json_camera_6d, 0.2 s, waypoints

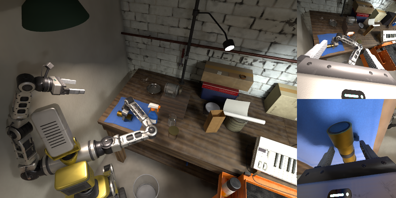R -197 142 1335, -25 60 76, -37 67 -64, 76. L -365 -63 790, 68 2 73, 65 45 -61, 110. Base. Camera 1100, -1 -69 -72
{"right": {"position": [-0.197, 0.142, 1.335], "rotation": [0.897, 0.439, -0.053, -0.367, 0.672, -0.643], "gripper": 0.076}, "left": {"position": [-0.365, -0.063, 0.790], "rotation": [0.340, -0.892, -0.296, 0.650, 0.451, -0.612], "gripper": 0.110}, "base": [0.000, 0.000, 0.000]}

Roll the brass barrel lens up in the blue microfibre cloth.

{"right": {"position": [-0.199, 0.121, 1.309], "rotation": [0.900, 0.432, -0.062, -0.367, 0.673, -0.642], "gripper": 0.073}, "left": {"position": [-0.365, -0.063, 0.790], "rotation": [0.341, -0.892, -0.296, 0.650, 0.451, -0.611], "gripper": 0.110}, "base": [0.000, 0.000, 0.000]}
